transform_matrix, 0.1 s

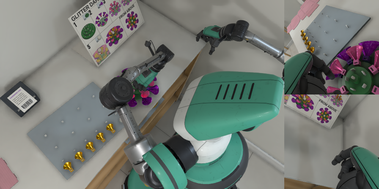R 388 -331 1032, -1 -1 -100, 100 -1 -1, 52, tips 15 1 125, 15 92 126, 6 43 74, -10 40 66, -22 39 59. L 438 -12 890, -6 0 -100, -4 -100 0, 12, tips 15 -28 124, 16 -67 126, 6 -43 74, -10 -41 66, -21 -39 60. Camera 27 384 1938, 31 -32 -89, -59 -80 8
right matrix: 0.007 1.000 -0.010 0.388 1.000 -0.007 -0.007 -0.331 -0.007 -0.010 -1.000 1.032; gripper: 0.052; thumb: 0.015 0.001 0.125; index: 0.015 0.092 0.126; middle: 0.006 0.043 0.074; ring: -0.010 0.040 0.066; little: -0.022 0.039 0.059
left matrix: 0.998 -0.041 -0.057 0.438 -0.041 -0.999 0.005 -0.012 -0.057 -0.002 -0.998 0.890; gripper: 0.012; thumb: 0.015 -0.028 0.124; index: 0.016 -0.067 0.126; middle: 0.006 -0.043 0.074; ring: -0.010 -0.041 0.066; little: -0.021 -0.039 0.060

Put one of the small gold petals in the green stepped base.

right thumb: 0.015 0.001 0.124; middle: 0.006 0.043 0.075; little: -0.021 0.039 0.060
left matrix: 0.962 -0.267 -0.051 0.452 -0.267 -0.964 0.018 0.005 -0.054 -0.004 -0.999 0.902; gripper: 0.013; thumb: 0.015 -0.027 0.124; index: 0.015 -0.067 0.125; middle: 0.006 -0.044 0.073
